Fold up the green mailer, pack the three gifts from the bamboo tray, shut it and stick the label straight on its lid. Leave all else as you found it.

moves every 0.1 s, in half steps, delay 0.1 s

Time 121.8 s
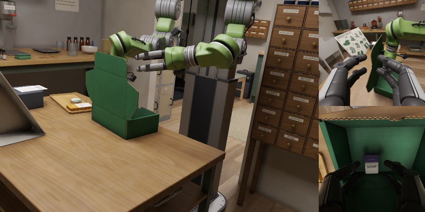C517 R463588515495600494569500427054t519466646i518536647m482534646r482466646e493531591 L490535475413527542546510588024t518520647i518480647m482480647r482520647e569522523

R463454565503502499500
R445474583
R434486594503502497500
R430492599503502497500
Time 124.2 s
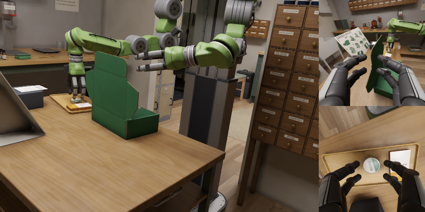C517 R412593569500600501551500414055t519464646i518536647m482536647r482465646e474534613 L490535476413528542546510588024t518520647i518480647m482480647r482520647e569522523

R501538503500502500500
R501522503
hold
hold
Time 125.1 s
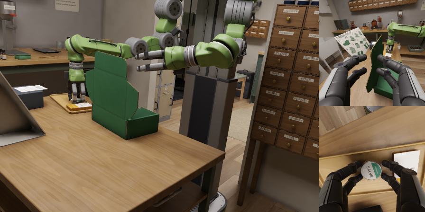C517 R412599569500600500550500413042t519472647i518529647m482529647r482471647e474537614 L490535476413527542546510588024t518520647i518480647m482480647r482520647e569522523

Rt500510497i500485496m500485496r500515496
Rt500513497i500483495m500483495r500518495
Rt500509498i500486497m500487497r500514497
R501494503m500487497
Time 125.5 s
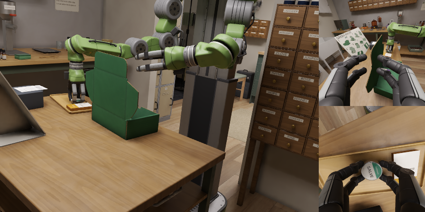C517 R412599569500600500550500413034t519475646i518525646m482525646r482475646e475537614 L490535476413527542546510588024t518520647i518480647m482480647r482520647e569522523

R501474503i500486496m500486496r500514496
R501452503
R501438503t500510498i500485496
R502442501t500510497r500515495
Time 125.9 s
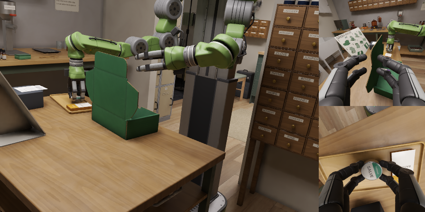C517 R412595569500600500549500413034t519475646i518525646m482524646r482475646e475536614 L490535476413527542546510588024t518520647i518480647m482480647r482520647e569522523

R502462501i500485495m500485496
Ri500484495r500516495
R501498503
hold
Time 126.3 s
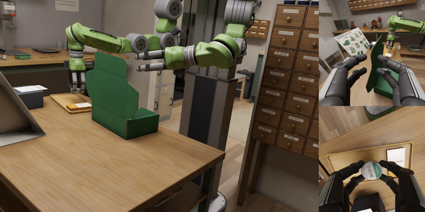C517 R412587569500600500550500413033t519475646i518525646m482524646r482476646e474532614 L490535476413527542546510588024t518520647i518480647m482480647r482520647e569522523

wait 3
R503498503
hold
R501498503
hold
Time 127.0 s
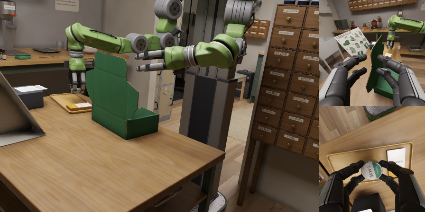C517 R412587569500600500550500413033t519475646i518525646m482524646r482476646e474532614 L490535476413527542546510588024t518520647i518480647m482480647r482520647e569522523

hold
R539484479500494500500
R577468453500488500500
R597460440499486502500
R600462439500486500500
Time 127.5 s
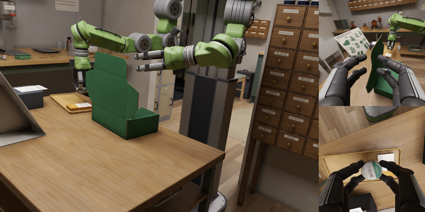C517 R421583563500600500554500416033t519475646i518525646m482524646r482476646e478531613 L490535476413528542546510588024t518520647i518480647m482480647r482520647e569522523

R598470438501486498500
R596478437501486498500
R595486435499490497500
R594492432499492497500
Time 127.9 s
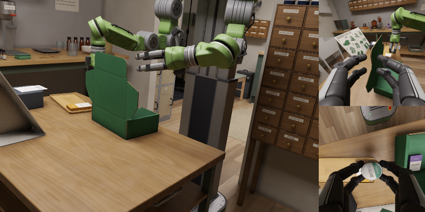C517 R441577550500600500562501421033t519475646i518525646m482524646r482476646e487528610 L490535476413527542546510588024t518520647i518480647m482480647r482520647e569522523

R595496430498492499500
R595502430500492500500
R592508433500492500500
R580516440498492499500
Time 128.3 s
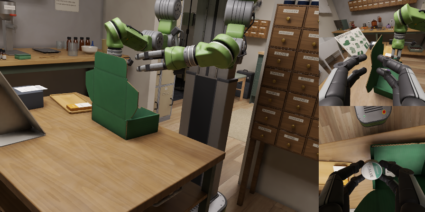C517 R461577535500600501566501425033t519475646i518525646m482524646r482476646e493526605 L490535476413527542546510588024t518520647i518480647m482480647r482520647e569522523

R562530454
R542548470
R520564487t499510497i501484495m501485496r501515496
R507570499498498499500
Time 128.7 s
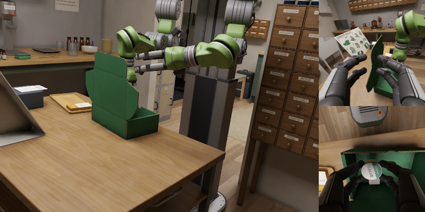C517 R472585526500600500568501427033t519475646i518525646m482524646r482476646e497528599 L490535475413527542546510588024t518520647i518480647m482480647r482520647e569522523

R500562504i501484495m501485496r501515496
R500546504i501484495m501485495r501515495
R499532502
R499524502t499508498i501488497m501488497r501512497
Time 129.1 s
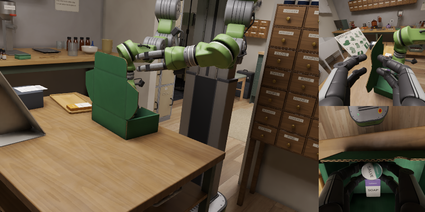C517 R473597526500600500569500427033t519475646i518525646m482524646r482476646e497533599 L490535476413527542546510588024t518520647i518480647m482480647r482520647e569522523

R499512502t500503499i500496499m500496499r500504499
Rt500499500i500501500m500501500r500499500
Rt500499500i500501500m500501500r500499500
Rt500498500i500502500m500502500r500498500
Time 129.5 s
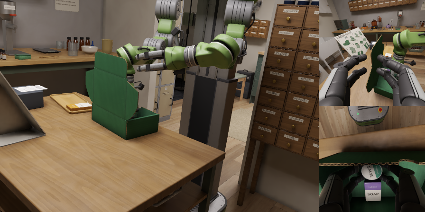C517 R473599525500600500569500427036t519474646i518526646m482526646r482474646e497535599 L490535475413527542546510588024t518520647i518480647m482480647r482520647e569522523

Rt500498500i500502500m500502500r500498500
Rt500494500i500506500m500506500r500494500
Ri500506500m500506500r500494500
hold
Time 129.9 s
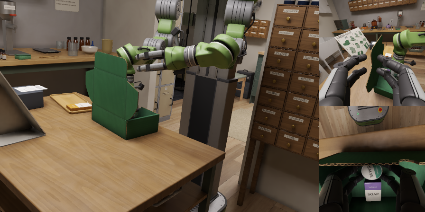C517 R473600525500600500569500427042t519471646i518529646m482528647r482471646e497535599 L490535476413527542546510588024t518520647i518480647m482480647r482520647e569522523

Ri500502500
hold
Rt500499500
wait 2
R496460499
R493424495
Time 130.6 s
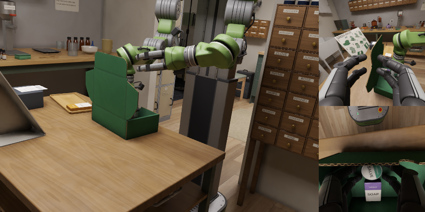C517 R473599526500600500569500427051t519467646i518533646m482533647r482467646e497535599 L490535476413527542546510588024t518520647i518480647m482480647r482520647e569522523

R486408497
R478420506
R459436527501502498500
R443456546501504498500
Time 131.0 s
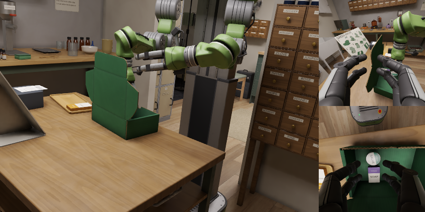C517 R469582525500600499569500427051t519467646i518533646m482533646r482467646e496528598 L490535475413527542546510588024t518520647i518480647m482480647r482520647e569522523

R426476565502504501500
R417486577502504501500
R414492580500504500500
R414496573500504500500t500499500i500501500m500502500r500498500
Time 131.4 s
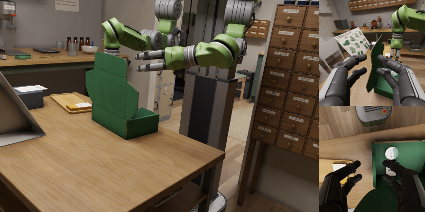C517 R454577538500600500566499425051t519467646i518533646m482533646r482467646e492526604 L490535476413527542546510588024t518520647i518480647m482480647r482520647e569522523

R417502561502506501500
R419506547502506501500t500497500i500503500m500503500r500497500
R421514531502506501500t500496500i500504500m500504500r500496500
R423522519499506502500t500497500m500503500r500497500
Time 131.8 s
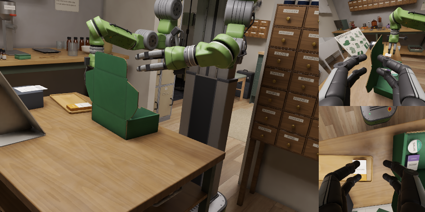C517 R436578550501600500564499423054t519465646i518535646m482535646r482465646e486526609 L490535476413527542546510588024t518520647i518480647m482480647r482520647e569522523

R426526507499506502500t500495500i500506500m500506500r500494500
R432528498499506502500
R456516497
R486506498
